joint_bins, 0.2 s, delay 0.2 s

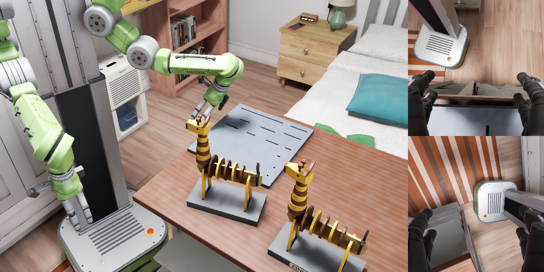R joints 3 -36 94 31 136 127 -48, 388 -194 92, -23 0 -97, -97 1 23, 126, tips 18 -74 147, 18 74 147, -18 74 147, -18 -74 147. L joints 40 -32 69 56 48 -147 -57, 250 414 52, -39 -11 -92, -26 97 0, 125, tips 19 70 147, 18 -71 147, -18 -71 147, -18 71 147. Torso joints 806. Base. Camera 1160 -315 855, -62 48 -62, 63 78 -3

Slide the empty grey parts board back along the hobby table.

128 128 128 128 128 128 128 255 128 128 128 128 128 128 128 128 128 128 128 128 127 139 120 121 125 134 126 253 128 128 128 128 128 128 128 128 128 128 128 128 128 128 128 128
